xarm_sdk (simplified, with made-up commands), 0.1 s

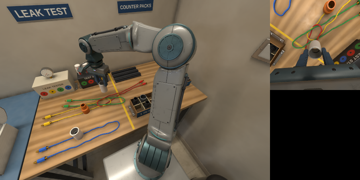R 480 96 149, 0 0 -100, 72 69 0, 40. Base. Head -26 46. Camera -4 115 548, 63 -30 -72, -43 -90 0
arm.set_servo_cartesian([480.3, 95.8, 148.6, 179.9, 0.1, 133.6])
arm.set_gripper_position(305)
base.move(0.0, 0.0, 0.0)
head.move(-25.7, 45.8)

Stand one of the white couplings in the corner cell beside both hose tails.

arm.set_servo_cartesian([445.5, 69.4, 150.5, 180.2, -0.1, 133.6])
arm.set_gripper_position(231)
head.move(-25.8, 45.9)
